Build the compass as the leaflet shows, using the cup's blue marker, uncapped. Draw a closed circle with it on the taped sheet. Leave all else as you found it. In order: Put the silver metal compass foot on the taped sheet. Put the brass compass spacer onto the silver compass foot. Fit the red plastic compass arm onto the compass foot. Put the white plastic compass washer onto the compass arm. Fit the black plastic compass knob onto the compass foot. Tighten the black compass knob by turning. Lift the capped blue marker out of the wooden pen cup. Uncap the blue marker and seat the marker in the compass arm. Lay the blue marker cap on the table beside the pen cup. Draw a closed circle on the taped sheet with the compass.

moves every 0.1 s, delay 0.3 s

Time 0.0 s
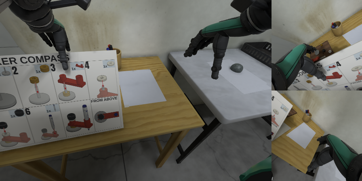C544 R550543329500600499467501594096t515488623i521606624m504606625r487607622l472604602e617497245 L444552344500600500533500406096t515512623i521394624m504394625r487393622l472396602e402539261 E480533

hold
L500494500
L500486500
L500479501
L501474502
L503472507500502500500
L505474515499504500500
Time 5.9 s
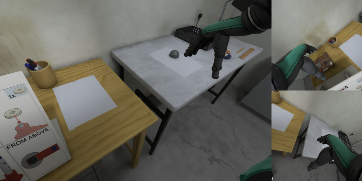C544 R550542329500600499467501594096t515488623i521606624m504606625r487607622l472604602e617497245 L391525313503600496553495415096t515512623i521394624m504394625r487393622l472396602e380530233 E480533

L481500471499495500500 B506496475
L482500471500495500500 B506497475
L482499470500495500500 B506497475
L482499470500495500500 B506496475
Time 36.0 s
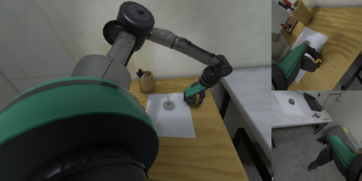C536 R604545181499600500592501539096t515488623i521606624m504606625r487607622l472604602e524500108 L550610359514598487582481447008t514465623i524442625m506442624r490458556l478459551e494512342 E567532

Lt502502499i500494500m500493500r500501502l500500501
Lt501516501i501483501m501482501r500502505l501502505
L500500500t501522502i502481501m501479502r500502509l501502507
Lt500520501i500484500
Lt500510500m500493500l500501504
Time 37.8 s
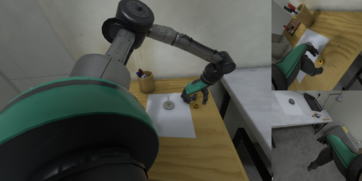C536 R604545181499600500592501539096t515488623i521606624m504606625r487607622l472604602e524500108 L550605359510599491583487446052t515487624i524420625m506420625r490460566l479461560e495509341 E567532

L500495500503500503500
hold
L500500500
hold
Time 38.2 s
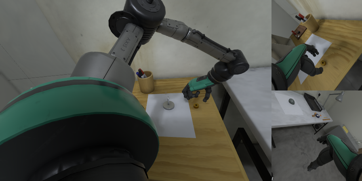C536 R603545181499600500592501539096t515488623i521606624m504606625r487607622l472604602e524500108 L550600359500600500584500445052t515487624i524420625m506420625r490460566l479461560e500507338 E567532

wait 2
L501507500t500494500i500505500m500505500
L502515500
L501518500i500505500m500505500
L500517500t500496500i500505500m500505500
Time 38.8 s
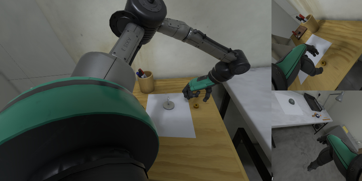C536 R604545181499600500592501539096t515488623i521606624m504606625r487607622l472604602e524500108 L550601359500600500584500445052t515487624i524420625m506420625r490460566l479461560e501508338 E567532

L500514500t500496500i500505500m500505500
L500511500i500505500m500505500
L500506500500501500500t500496500i500504500m500505500
Lt500496500i500504500m500505500
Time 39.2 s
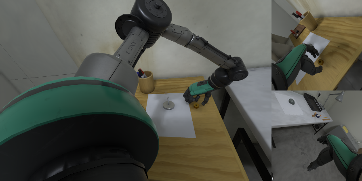C536 R603545181499600500592501539096t515488623i521606624m504606625r487607622l472604602e524500108 L550608359500600500584500445039t515480624i524427625m506427625r490460566l479461560e504511338 E567532

L500499500500500500500t500496500i500504500m500505500
L500499500500499500500t500496500i500504500m500505500
Lt500496500i500504500m500505500
Lt500496500i500504500m500505500
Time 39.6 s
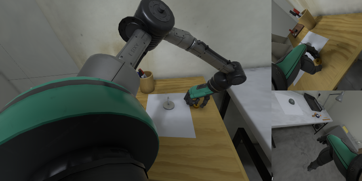C536 R604545181499600500592501539096t515488623i521606624m504606625r487607622l472604602e524500108 L550611359500600500583500445028t515476624i524432625m506433625r490460566l479461560e505512338 E567532

Lt500496500i500505500m500505500
Lt500501500i500505500m500500499
Li500505500m500499499
Li500505500
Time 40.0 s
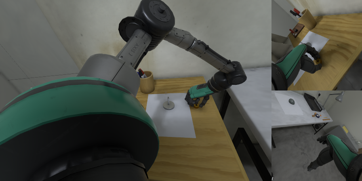C536 R604545181499600500592501539096t515488623i521606624m504606625r487607622l472604602e524500108 L550611359500600500584500445020t515472624i524437625m506438626r490460566l479461560e505512338 E567532

Lt500493499i499501500m500503500
Lt501487498i499502499m500506499r500500498l500500498
L500499500t501489498m500505499r500500497l501500497
Lt501490497i499504498m499505498
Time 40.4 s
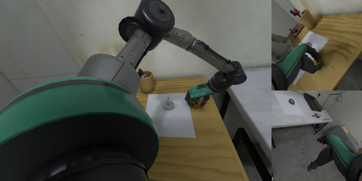C536 R604545181499600500592501539096t515488623i521606624m504606625r487607622l472604602e524500108 L550611359500600500584500445020t515474625i525442626m506437625r490460566l479461560e505512338 E567532

Lt501489497i499506498m499506497r500500497l501499497
L499499500t501488497m499507497r500500497
Ll500500498
L500498500t500488497m500506498r500500497l500500498
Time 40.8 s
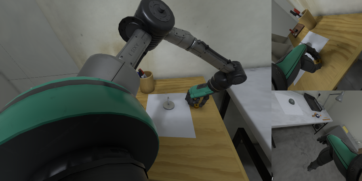C536 R604545181499600500592501539096t515488623i521606624m504606625r487607622l472604602e524500108 L550610359500600500584500445017t516471624i524441625m506439625r490460563l479461557e505512338 E567532

L500496500l500500498
L500491500
L499487500t501492498i499504499m500505499r500499498l500499498
L499483500t501491497m500505498
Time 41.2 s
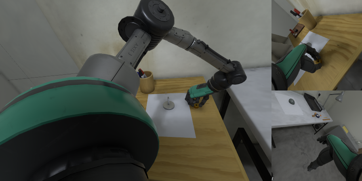C536 R604545181499600500592501539096t515488623i521606624m504606625r487607622l472604602e524500108 L550610359500600500584500445014t515469624i524442625m506440625r490460560l479460554e505511338 E567532

L496481501r500499498l500499498
L489481502r500499499
L482482504
L473483507
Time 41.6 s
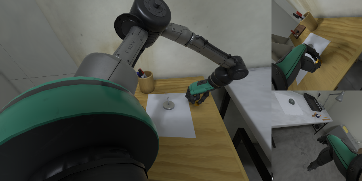C536 R603545181499600500592501539096t515488623i521606624m504606625r487607622l472604602e524500108 L550604359500600500584500445009t515466624i523444625m506441625r490459558l478459552e501508338 E567532

L465484509t502490497i499504498m500505498r499499499
L460486510t502489497i499505498m500506498
L459489510t502487496i499506498m500507497r499499499
L464493509t502486496
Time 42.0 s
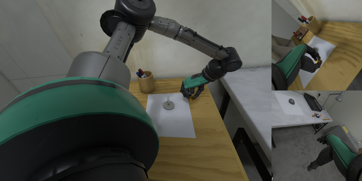C536 R603545181499600500592501539096t515488623i521606624m504606625r487607622l472604602e524500108 L541596362500600500584500445009t515466623i523444625m506441625r490459557l478459551e488504341 E567532

L470496508
L477497506r500499500
L484498504
L492499502t502489496i499504498m499506497
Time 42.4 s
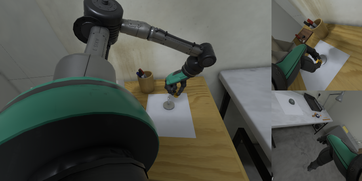C536 R604545181499600500592501539096t515488623i521606624m504606625r487607622l472604602e524500108 L525592366501600500584499445008t514466624i524445625m507441625r490458556l478459551e470505343 E567532

Lt502491497i499502499m499505498
hold
L500500500
hold
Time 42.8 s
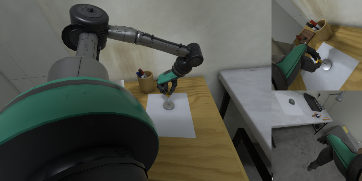C536 R604545181499600500592501539096t515488623i521606624m504606625r487607622l472604602e524500108 L519591367500600500584500445008t514466624i524445624m506442625r490457556l478459551e465507344 E567532

hold
hold
L509500498499500499500
L518500496498500497500
L527500495497500496500
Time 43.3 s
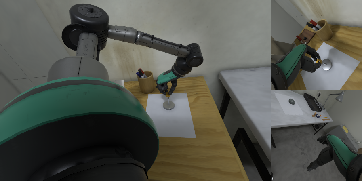C536 R604545181499600500592501539096t515488623i521606624m504606625r487607622l472604602e524500108 L519592367500600500584500445009t514466624i523444625m506441625r490457556l478459551e465506344 E567532

L533501494496500495500
L535506493495500495500i499504499
L534511493495500494500t502489496i499505498m500506497
L532516494496500494500t502487496m500507497
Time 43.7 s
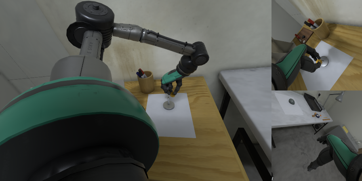C536 R604545181499600500592501539096t515488623i521606624m504606625r487607622l472604602e524500108 L528592365504600497584495446009t514466624i523444625m506441625r490457556l478459551e474505344 E567532

L528519495497500494500t502486495i499506498
L522520496497500495500
L516520497497500496500
L509518499
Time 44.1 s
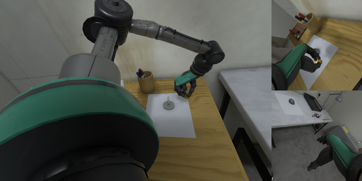C536 R603545181499600500592501539096t515488623i521606624m504606625r487607622l472604602e524500108 L542598362511599490583485446008t514466624i523445624m506442625r490457556l478459551e486507343 E567532

L503516500
L501512500t503489496i499504498m500506497
L500508500t503491498i499503499m500505498
L500505500
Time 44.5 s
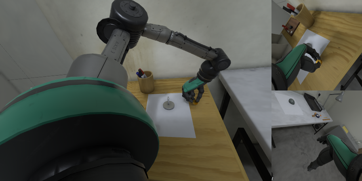C536 R603545181499600500592501539096t515488623i521606624m504606625r487607622l472604602e524500108 L549606361516598487582480447008t513466623i523445625m506441625r490457556l478459551e491510343 E567532

L499504500
L499502500t502491497
hold
hold
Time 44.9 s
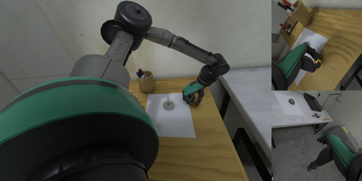C536 R604545181499600500592501539096t515488623i521606624m504606625r487607622l472604602e524500108 L549610361516598487582480447008t514466624i523444625m506442625r490457556l478459551e492511343 E567532

Lt502493498i500501499m500503499
Lt501502500i501493501m500495500r500502504l500501501
Lt501512501i501484501m500486501r501504506l501502505
Lt500515501i501483501m500484501r500502505l501502508
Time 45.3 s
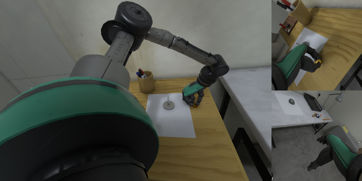C536 R604545181499600500592501539096t515488623i521606624m504606625r487607622l472604602e524500108 L549610361516598487582479447009t514466624i523444625m506442625r490457556l478459551e492511343 E567532

Lt500516501i500487500r500500503
Lt500509500r500500502
Lt500503500r500500502
Lr500500502l500500501
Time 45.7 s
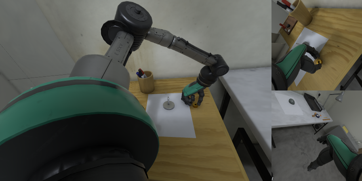C536 R604545181499600500592501539096t515488623i521606624m504606625r487607622l472604602e524500108 L549610361516598487582480447034t515477625i524429626m506428626r490460562l479461557e492512343 E567532

Lt500499500m500500499r500500502
Lr500500502
L500499500
L500498500
L500497499501500501500
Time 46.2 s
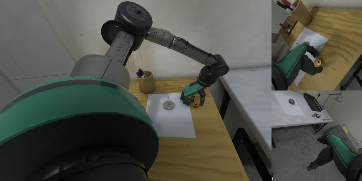C536 R604545181499600500592501539096t515488623i521606624m504606625r487607622l472604602e524500108 L549610361516598487582480447042t515482625i524425626m506425625r490460565l479461560e492511343 E567532

L501497498504500504500
L502497498506500506500
L502497498506500507500
L501497498505500508500
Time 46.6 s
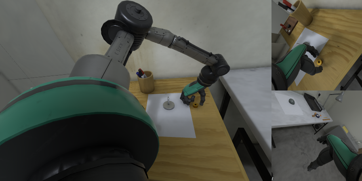C536 R604545181499600500592501539096t515488623i521606624m504606625r487607622l472604602e524500108 L549609361513599489583483446042t515482624i524425626m506425625r490460566l479461560e494511342 E567532

L501498498505500508500
L501498498505500506500
hold
hold
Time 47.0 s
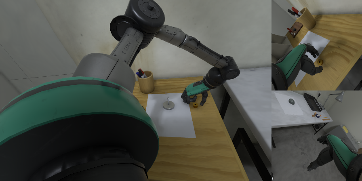C536 R604545181499600500592501539096t515488623i521606624m504606625r487607622l472604602e524500108 L549608360502600498584497446042t515482624i524425626m506425625r490460566l479461560e502510339 E567532

hold
hold
hold
L500505500t500497500i500503500m500502500
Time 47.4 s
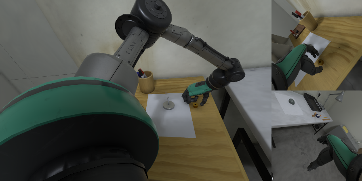C536 R604545181499600500592501539096t515488623i521606624m504606625r487607622l472604602e524500108 L549608360500600500584500446042t515482624i524425626m506425625r490460566l479461560e503510338 E567532

L500509500t500495500i500505500m500504500
L500509500t500495500i500505500m500504500
L500507500t500495500i500506500m500504500
L500504500t500495500i500506500m500504500
Li500506500m500504500
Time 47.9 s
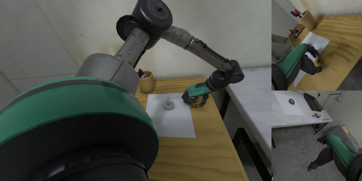C536 R604545181499600500592501539096t515488623i521606624m504606625r487607622l472604602e524500108 L549610360500600500584500446036t515479625i524428626m506428625r490460566l479461560e504512338 E567532

Lt500495500i500506500m500504500
Lt500494500i500506500m500504501
Lt500494500i500506500m500504501
Lt500493500i500506500m500505500
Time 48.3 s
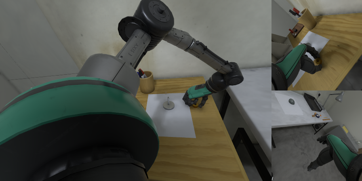C536 R604545181499600500592501539096t515488623i521606624m504606625r487607622l472604602e524500108 L549612360500600500584500446027t515476625i524435626m506432625r490460566l479461560e505512338 E567532

Lt500495499i500502499m500506499
Lt500497499m500506499
Lm500505500
Lt501491498i499504499m500501499
